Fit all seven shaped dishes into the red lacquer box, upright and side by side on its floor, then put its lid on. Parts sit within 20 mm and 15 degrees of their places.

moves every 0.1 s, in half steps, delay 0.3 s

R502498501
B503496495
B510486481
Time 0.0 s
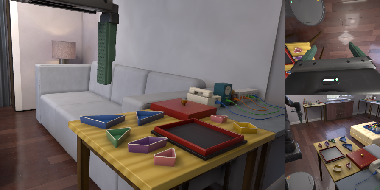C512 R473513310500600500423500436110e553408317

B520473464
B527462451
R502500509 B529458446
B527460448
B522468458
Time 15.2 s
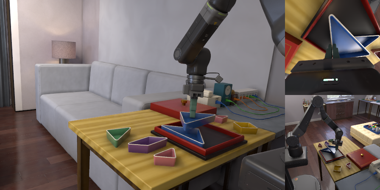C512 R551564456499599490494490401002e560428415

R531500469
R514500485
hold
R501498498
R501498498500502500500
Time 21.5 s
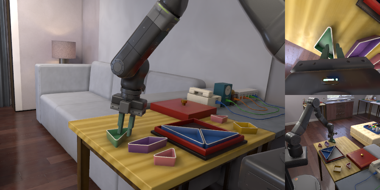C512 R485576429490599503595510471022e524439392

hold
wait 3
R515478506500508500500
R533456515500518500500
R560436529500532500500
R582432540500544500500
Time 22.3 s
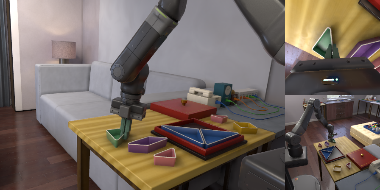C512 R485578429490599503595511471002e524440392

R597450548500554500500
R604476552500558500500
R606492552500558500500
R606500552501560498500
R606502552501560498500
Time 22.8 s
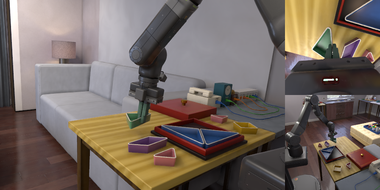C512 R502564438491599506581511442002e538428394

R606504552501558498500
R606504550500558500500
R604504550502558501500
R599504548502554499500
R586504541501548498500
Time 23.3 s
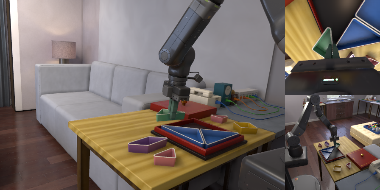C512 R533564453496599509533510406002e553425406

R560502529501534498500
R537500516501520498500
R517500507500510500500
hold
hold
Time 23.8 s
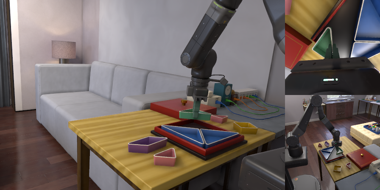C512 R554565464501599510491510401002e562426414

hold
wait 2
R499498498
R497498495
hold
R501498498
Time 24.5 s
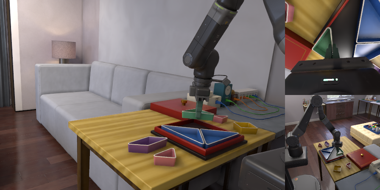C512 R556565465501599510488510401002e562426414

hold
hold
R501506498
R500516500
R500526500
R501532498502502501500
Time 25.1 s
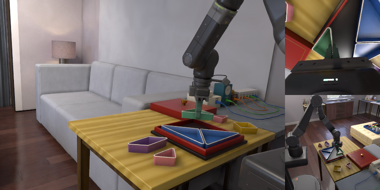C512 R555565464501599510489510401002e562426414

R501530498
R501524498
R501516498
R501510498500500500512
hold
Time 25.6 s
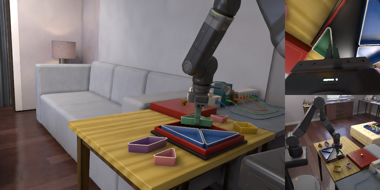C512 R555573464501599511488511401002e559431419

hold
hold
hold
hold
R501478498
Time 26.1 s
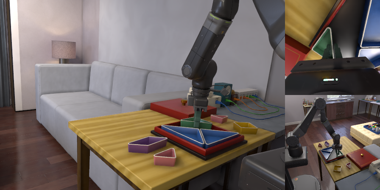C512 R555575464501599511488511401014e558432420

R504460501500502500508
R519452516500510500500
R538458534500520500500
R559474556500532500500
R575492573500542500500
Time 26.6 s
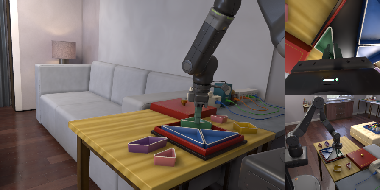C512 R556568466501599511485511402022e562428417

R586500580500546500500
R588500580500548500500
R583506575501544498500
R572512568501540498500
R551516547500528500500
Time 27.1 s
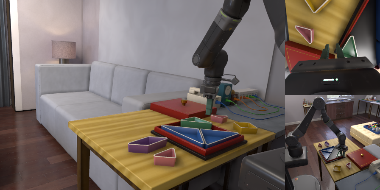C512 R576565485505599509449510414022e574431426

R530516527500516500500
R514510510502508499500
hold
hold
hold
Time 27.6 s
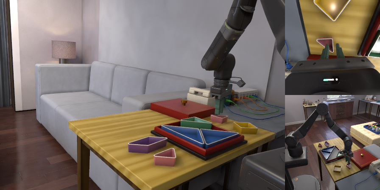C512 R589569496507600507431510428022e580438434

R498514499
R498528499
R499534498
R499530498500500500478
R499522498
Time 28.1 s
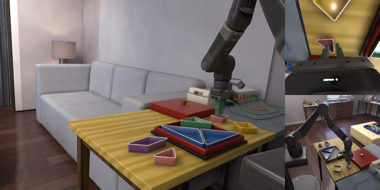C512 R589572497507599508431511428022e579440436

R499512498
R501504498
hold
hold
hold
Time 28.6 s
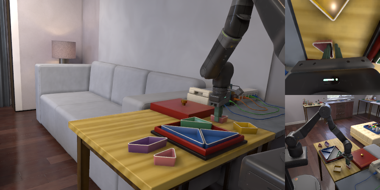C512 R588578496507599508431511428002e579444439

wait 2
R496478484500506500500
R490456468500516500500
R481436441500532500500
R476434416500544500500
R472452401500552500500
R469476394500556500500
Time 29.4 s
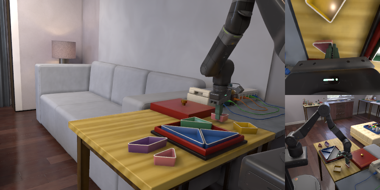C512 R587572492508599507425511435002e578436432

R469494394498558499500
R469502396498558501500
R471506403499554502500
R475506412500548500500
R483504435500534500500
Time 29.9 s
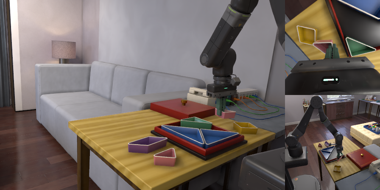C512 R580563468511599503404511474002e574426419

R490504462500522500500
R497502482
hold
hold
R500498500
